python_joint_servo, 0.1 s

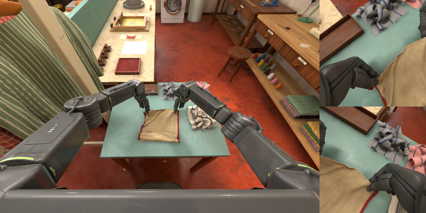R joints 49 16 -58 55 54 -71 39, 556 -97 843, -52 23 -82, 84 -4 -54, 0, tips 12 34 106, 20 41 105, 6 41 107, -8 36 47, -18 35 43. L joints 63 12 -90 42 83 -62 33, 556 78 838, -60 -16 -79, -80 4 60, 0, tips 13 -34 105, 22 -40 105, 5 -39 106, -8 -33 52, -17 -33 47. Torso joints 839. Base. Head 0 54. Camera 128 0 1498, 58 0 -82, 0 -100 0
right.servo_j([0.848, 0.283, -1.016, 0.953, 0.938, -1.234, 0.680])
right.gripper.move(0.000)
right.move_thumb(0.012, 0.034, 0.106)
right.move_index(0.020, 0.041, 0.105)
right.move_middle(0.006, 0.041, 0.107)
right.move_ring(-0.008, 0.036, 0.047)
right.move_little(-0.018, 0.035, 0.043)
left.servo_j([1.092, 0.201, -1.566, 0.724, 1.456, -1.076, 0.576])
left.gripper.move(0.000)
left.move_thumb(0.013, -0.034, 0.105)
left.move_index(0.022, -0.040, 0.105)
left.move_middle(0.005, -0.039, 0.106)
left.move_ring(-0.008, -0.033, 0.052)
left.move_little(-0.017, -0.033, 0.047)
torso.move(0.839)
base.move(0.000, 0.000, 0.000)
head.move(0.000, 0.950)

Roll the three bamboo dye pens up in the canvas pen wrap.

right.servo_j([0.848, 0.282, -1.019, 0.954, 0.930, -1.228, 0.683])
right.move_thumb(0.014, 0.051, 0.101)
right.move_index(0.018, 0.033, 0.102)
right.move_middle(0.004, 0.033, 0.103)
right.move_little(-0.018, 0.034, 0.044)
left.servo_j([1.091, 0.195, -1.566, 0.713, 1.452, -1.065, 0.567])
left.move_thumb(0.014, -0.048, 0.100)
left.move_index(0.018, -0.033, 0.102)
left.move_middle(0.004, -0.033, 0.102)
left.move_ring(-0.008, -0.033, 0.050)
left.move_little(-0.017, -0.033, 0.046)
head.move(0.002, 0.950)
